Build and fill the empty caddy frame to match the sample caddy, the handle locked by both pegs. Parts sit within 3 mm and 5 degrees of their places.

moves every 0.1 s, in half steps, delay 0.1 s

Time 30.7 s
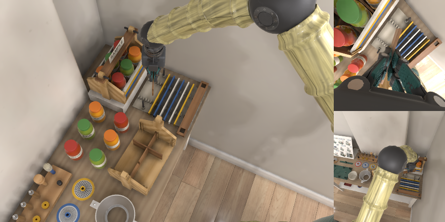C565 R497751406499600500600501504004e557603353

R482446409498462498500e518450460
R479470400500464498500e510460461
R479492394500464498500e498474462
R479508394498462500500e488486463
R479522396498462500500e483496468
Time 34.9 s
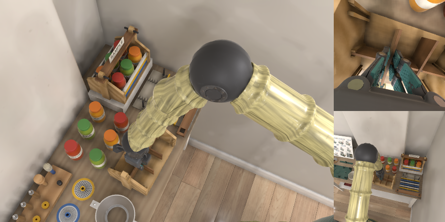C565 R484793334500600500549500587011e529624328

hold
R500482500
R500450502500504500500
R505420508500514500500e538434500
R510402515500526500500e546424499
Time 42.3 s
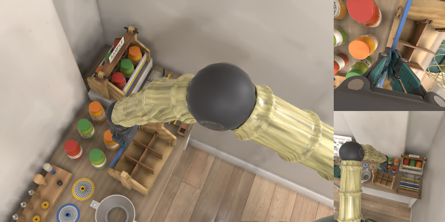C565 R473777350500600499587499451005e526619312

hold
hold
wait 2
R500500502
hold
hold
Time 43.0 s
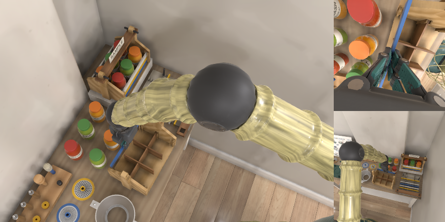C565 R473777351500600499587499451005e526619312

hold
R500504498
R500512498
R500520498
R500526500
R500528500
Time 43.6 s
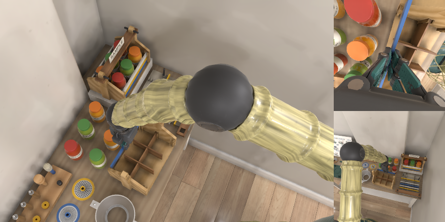C565 R473780350501600499587499451005e525622313

R500532500
R502550500
R502566498
R500562500
R498548500
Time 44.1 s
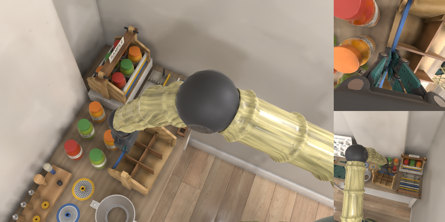C565 R473792350501600499587499451005e522630315

R500532498
R500520498
R500508500
hold
hold
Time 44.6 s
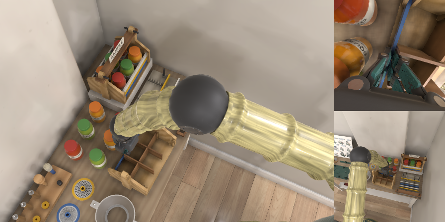C565 R473800350500600499587499451005e520636318

R500502500502500498510
R500502500502500498505
R500500498500500500500
hold
R502482500e506484503
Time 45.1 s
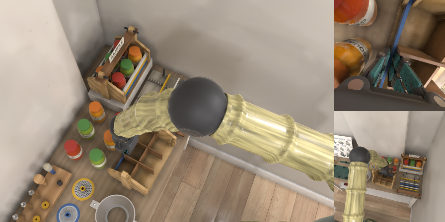C565 R473800350501600500587499451011e519637317

R500454500e514462499
R500426502
R505410506
R512414523500498500500
R523428550
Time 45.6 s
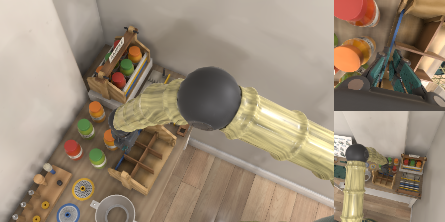C565 R473786351500600500587500451011e524625316

R536448573
R543466586498498498500
R546480590
R546488594500496500500
R546496592
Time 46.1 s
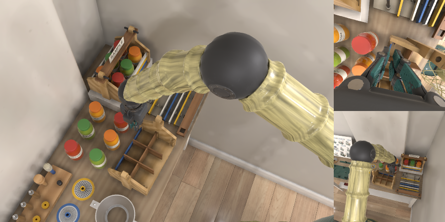C565 R482773370500600499588499453011e533615328

R546504592502498500500
R546510592502498500500
R544516590500496500500
R543526588
R543538586502498500500
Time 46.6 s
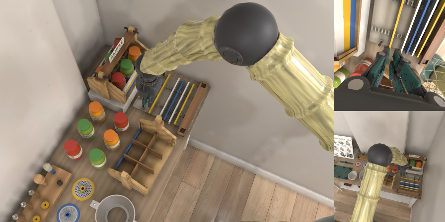C565 R494775395500600499590500456011e541617346

R538550576502498500500
R531560561
R520560540502498500500
R510550521
R505534506
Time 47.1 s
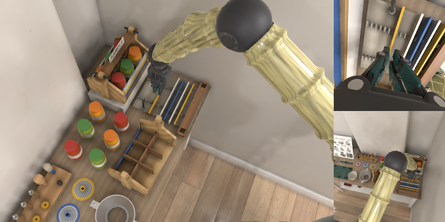C565 R504789414501600499590499457011e544630362

R500520498
R500510498
hold
hold
hold
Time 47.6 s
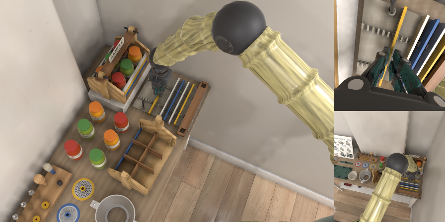C565 R504794415500600500591500458011e544635364

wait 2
R500500498
R500500496
hold
R500498498
hold
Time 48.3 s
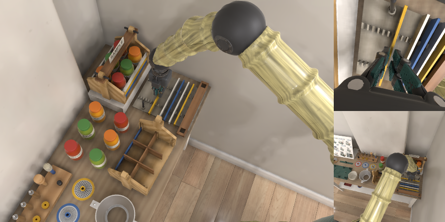C565 R504794415500600500591500458011e543635364

hold
R500516500
R502532500
R502532500
R500520500
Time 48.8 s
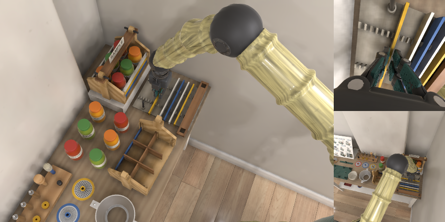C565 R504799415501600500591499457011e543638364

R500508498
hold
hold
hold
hold
hold
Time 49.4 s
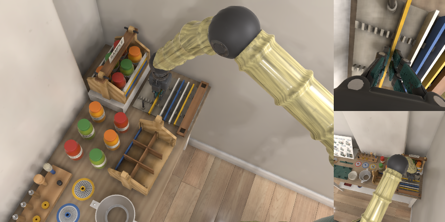C565 R504801415500600500591500458011e542640365

R500498500500500500489
hold
hold
hold
R500482498e508486503
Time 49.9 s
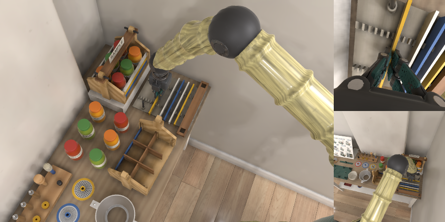C565 R504801415500600500591500457005e542640365

R500452496
R494424485
R487410469
R477412452500502498500
R467424437500504498500
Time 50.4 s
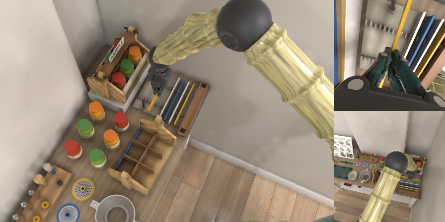C565 R502784410500600500590500457005e545624357

R462438424
R459450416498502500500
R456462410500504500500
R454472408
R452480406498502498500
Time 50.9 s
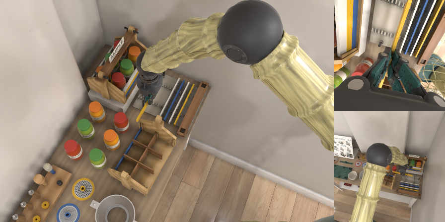C565 R492770388500600501589500454005e539612337

R452486404498502500500
R452494406500504500500
R454502404500504500500
R454512406
R455522412
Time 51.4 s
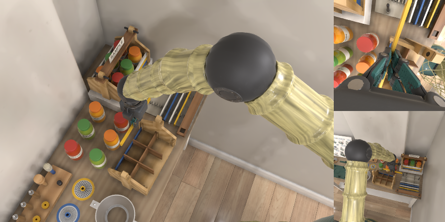C565 R479768363501600501588500452005e531612317

R465530433498502500500
R480534462
R492532483
R500524496
R500512500
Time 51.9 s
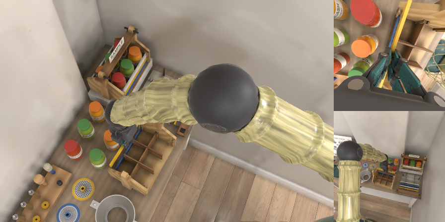C565 R473775350501600500587499451005e527618311

hold
hold
hold
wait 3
R502500502
hold
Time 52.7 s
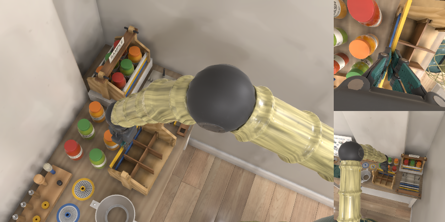C565 R472777350501600500587499451005e526619312

hold
hold
R500504498
R500510498
R500516500
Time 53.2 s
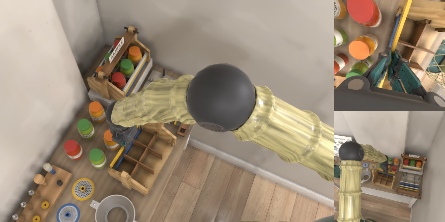C565 R473778350501600500587499451005e526620312

R500522500
R500524500
R500524500
R500534500
R500546498
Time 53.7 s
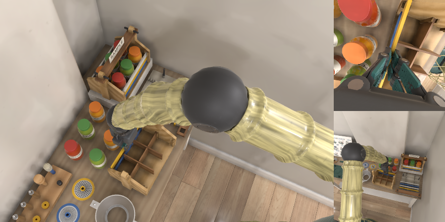C565 R473784350501600500587499451005e523625314

R500546500
R500536500
R500522500502500502500
R500514498
R500508498
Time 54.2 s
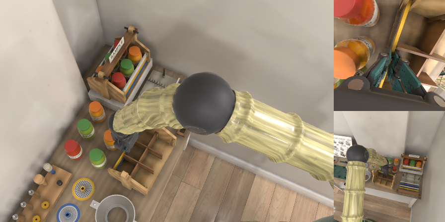C565 R473793351501600500587500451005e521631315

hold
hold
R502502500500500500510
R502502500500500500505
R500500500
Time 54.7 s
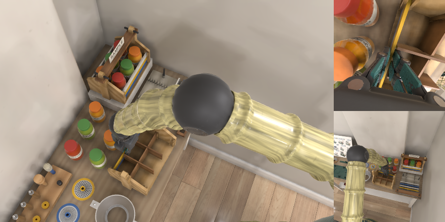C565 R473795350500600500587500451013e521632315

hold
R500482500e506486501
R500452500e516462496
R507428511
R521422528
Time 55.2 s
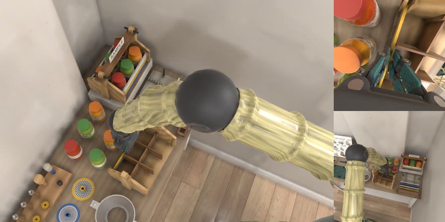C565 R473788351500600500587500451011e522628315

R537430548
R547442567500498500500
R554456577
R556464579498498498500
R559472580500496498500
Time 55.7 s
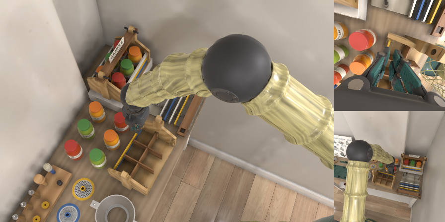C565 R484772367500600500588500452011e533613323

R559478582
R561486582500498500500
R561494584
R561506584500498500500
R559518582500496498500
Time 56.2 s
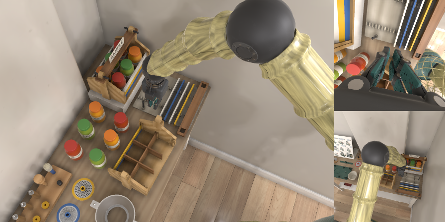C565 R502768392500600500589500455011e546609344

R554534575
R549554567500498500500e522542572
R540572552e513556569
R526582538502498500500e502564554
R514576521502498500500e492560537
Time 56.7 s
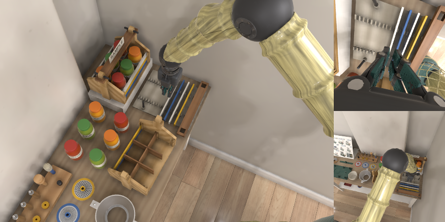C565 R513782408500600499590499457011e550618360

R505556508
R502536500
R502522498
R502510500
hold
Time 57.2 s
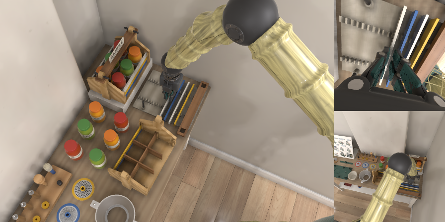C565 R515794410500600500590500457011e548629366

R500500500
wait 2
R500506498
R500514498
R500522498
R500526498
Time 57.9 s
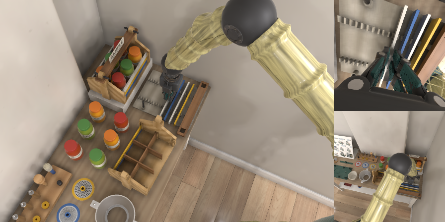C565 R515796410500600500590500457011e548631366

R500522500
R500514500
hold
R500500498
hold
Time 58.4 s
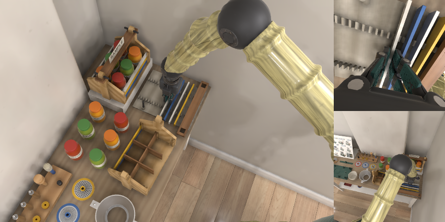C565 R515801410500600500590500457011e547635368

hold
R500500500500500500489
hold
hold
hold
R500494498
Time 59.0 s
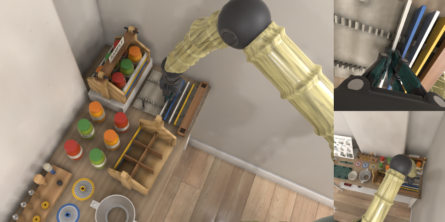C565 R515801410500600500590500457005e547635368

R500468498
R500440498
R497416492
R490406483
R479406470500502500500
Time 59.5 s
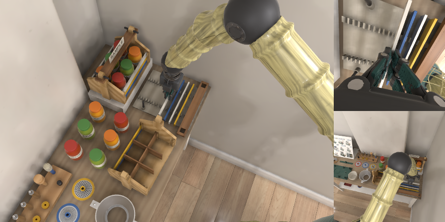C565 R515790409500600500590500457005e549625364

R469416457
R458432442500502498500
R449446431500504498500
R446462423
R443474419498502500500
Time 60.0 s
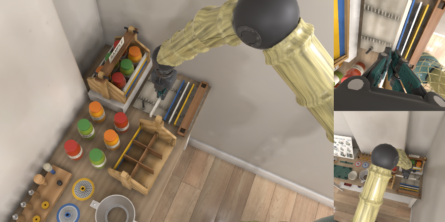C565 R505769396500600500589500455005e547609347

R441486420498502500500e474492440
R441494420500502500500e470500441
R439502418500504500500
R439508416
R441516418500502500500
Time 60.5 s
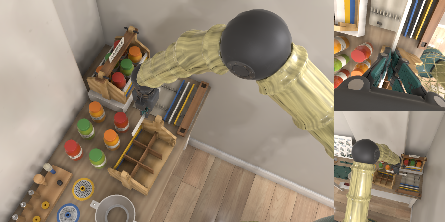C565 R490765374500600500588500453005e539607329

R443520419
R446526425
R453530435498502502500
R469532455
R484530478500500500500
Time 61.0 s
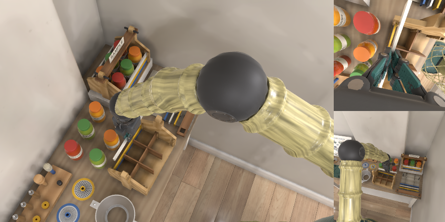C565 R474772352500600500587499451005e528616312

R495524492500500500500
R500516498
hold
hold
hold
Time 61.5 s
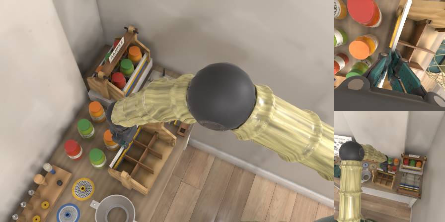C565 R473777350500600500587500451005e526619312

R500504500
R500510500
R500518500500500502500
R500522500
R502526500
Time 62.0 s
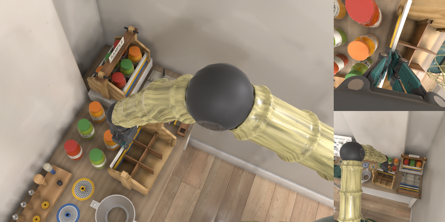C565 R473779351500600500587500451005e526620313

R500526500
R500528500
R500530500
R500524498
R500516498
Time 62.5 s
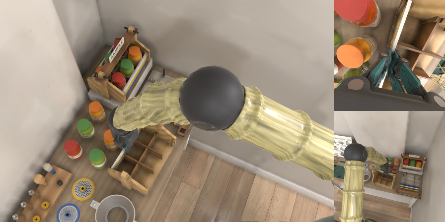C565 R473787351500600500587500451005e523626315

hold
R502502500
hold
hold
R500500500500500500510
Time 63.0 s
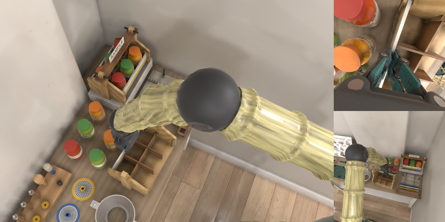C565 R473789351500600500587500451005e523627315

R500500500500500500505
hold
hold
R500494500
R502466500
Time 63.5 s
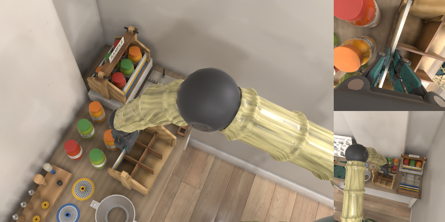C565 R473789351500600500587500451011e523627315

R506434503
R518412518
R530406533
R541414548
R548424559500498498500
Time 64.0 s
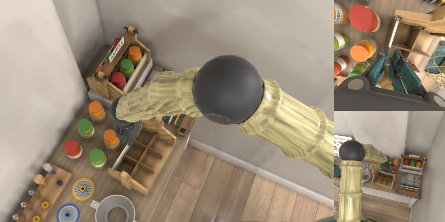C565 R476772354499600500587501451011e530613314

R555434567500496498500
R562444572e556452552
R564454578500498500500e554462557
R567466580500498500500e550470553
R569480581500498498500
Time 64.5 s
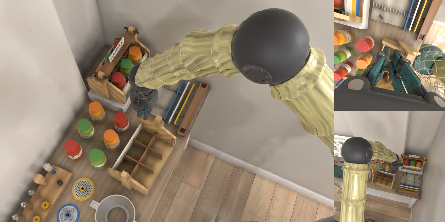C565 R492755373499600500588501453011e544599326

R569494579500498498500
R567514580500496498500
R564534578
R557556568
R548574557502498500500
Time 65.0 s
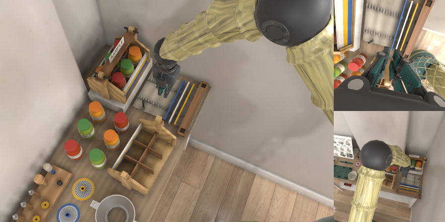C565 R510756395500600499590500456011e555598344

R537588544
R527598531500498500500
R516602518500498500500
R511598511
R505578506
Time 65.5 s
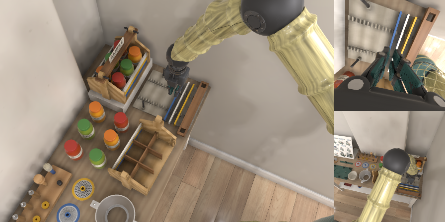C565 R519780406500600499590499457011e553616361

R502554500
R500530498
R500516498
hold
R500502498
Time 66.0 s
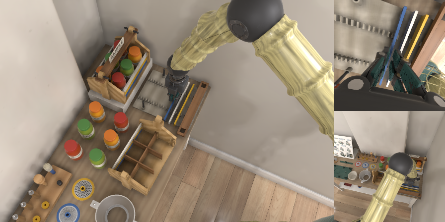C565 R520794407500600500590500457011e550627366

hold
hold
R502512500
R502526500
R500528500
R498520500
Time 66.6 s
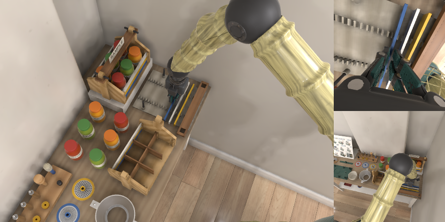C565 R520798407500600499590500457011e549631368

R500512498
R500508498
hold
hold
hold
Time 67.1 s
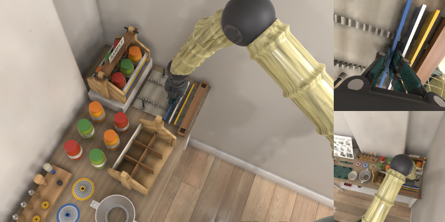C565 R520801407500600500590500457011e549633368

hold
R500498498500500500489
hold
R500500500
hold
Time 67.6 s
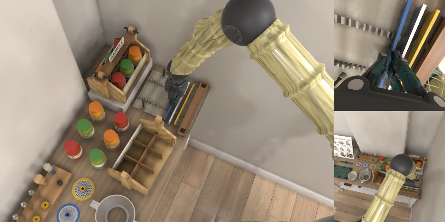C565 R520801407500600500590500457005e549633368

R500482500
R500450500
R500418498
R501400494e525420471
R499392488e526416463
